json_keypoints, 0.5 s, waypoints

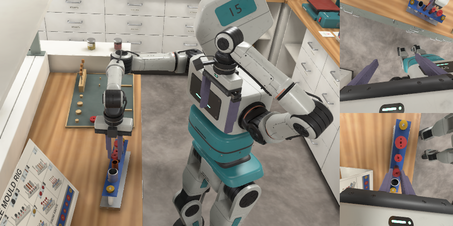R 488 -41 159, -1 -1 -100, -86 51 0, 26. L 252 216 454, 0 0 -100, 0 -100 0, 128. Base. Camera 870 970 1169, -41 -69 -60, -88 47 7
{"right": {"points": [488.4, -40.0, 279.0, 507.3, -52.4, 159.0, 468.0, -29.3, 159.1]}, "left": {"points": [252.2, 216.0, 574.4, 252.3, 141.9, 454.5, 252.2, 289.9, 454.4]}, "base": [0.0, 0.0, 0.000]}

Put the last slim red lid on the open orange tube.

{"right": {"points": [488.4, -36.9, 270.3, 497.8, -42.3, 150.4, 480.0, -31.9, 150.3]}, "left": {"points": [252.6, 215.2, 574.5, 252.6, 141.0, 454.6, 252.6, 289.0, 454.3]}, "base": [0.5, 0.0, 0.000]}
